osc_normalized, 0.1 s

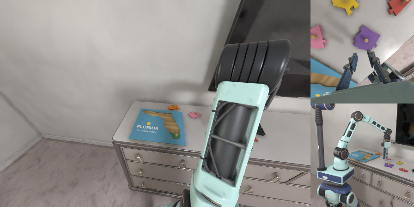R 389 -322 81, -1 1 -100, -79 -61 0, 36. Base. Camera 7 121 563, 81 -13 -57, -15 -99 0

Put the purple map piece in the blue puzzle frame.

[-0.006, -0.077, -0.026, -0.001, -0.005, 0.033, 0.47, 0.000, 0.000, 0.000]
